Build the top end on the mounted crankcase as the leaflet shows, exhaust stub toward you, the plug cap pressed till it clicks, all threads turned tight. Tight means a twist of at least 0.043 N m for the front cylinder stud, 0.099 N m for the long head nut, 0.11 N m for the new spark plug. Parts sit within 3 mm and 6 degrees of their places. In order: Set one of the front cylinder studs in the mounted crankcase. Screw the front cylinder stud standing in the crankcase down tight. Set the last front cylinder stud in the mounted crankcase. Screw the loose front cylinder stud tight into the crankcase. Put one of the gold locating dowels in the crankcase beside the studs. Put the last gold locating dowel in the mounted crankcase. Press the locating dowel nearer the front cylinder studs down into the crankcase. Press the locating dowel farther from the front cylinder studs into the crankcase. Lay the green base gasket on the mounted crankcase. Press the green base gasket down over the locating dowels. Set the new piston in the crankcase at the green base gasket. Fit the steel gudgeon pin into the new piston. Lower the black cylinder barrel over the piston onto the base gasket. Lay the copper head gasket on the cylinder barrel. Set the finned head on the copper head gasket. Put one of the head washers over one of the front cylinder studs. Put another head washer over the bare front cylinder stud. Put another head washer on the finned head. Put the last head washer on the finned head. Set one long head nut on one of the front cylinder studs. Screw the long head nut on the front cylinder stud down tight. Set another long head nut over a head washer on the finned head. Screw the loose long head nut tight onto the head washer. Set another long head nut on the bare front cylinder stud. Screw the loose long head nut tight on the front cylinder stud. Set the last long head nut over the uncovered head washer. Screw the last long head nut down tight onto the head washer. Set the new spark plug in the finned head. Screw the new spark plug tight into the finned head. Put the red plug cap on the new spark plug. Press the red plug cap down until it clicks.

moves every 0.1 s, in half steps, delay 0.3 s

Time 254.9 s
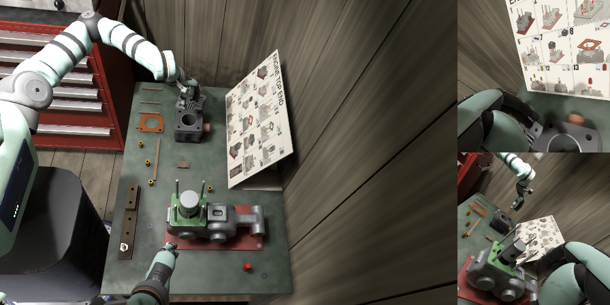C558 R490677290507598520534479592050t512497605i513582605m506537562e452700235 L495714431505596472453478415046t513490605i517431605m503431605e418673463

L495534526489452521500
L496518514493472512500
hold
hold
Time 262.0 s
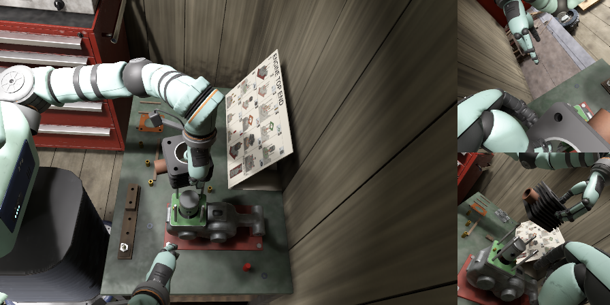C558 R491677290507598520534479592050t512497605i513582605m506537562e452700235 L501659334492593537481462591018t513475604i517444605m507443605e465648387

hold
L494488504
L495488502504500500500
L494488499
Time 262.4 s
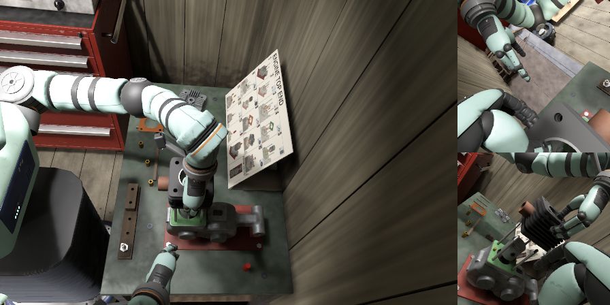C558 R491677289507598520534479592050t512497605i513582605m506537562e452700235 L501665326499593537497463593018t513475604i517444605m507443605e465652381

hold
L493488501
L491498505500500500500
L491506507497500503500
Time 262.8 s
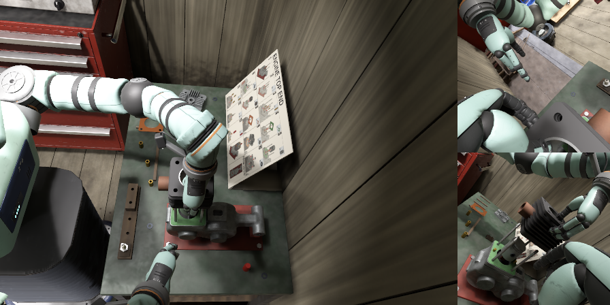C558 R491677289507598520534479592050t512497605i513582605m506537562e452700235 L501665326499593537498463593018t513475604i517444605m507443605e465652381

L492500508
L494490504
hold
hold
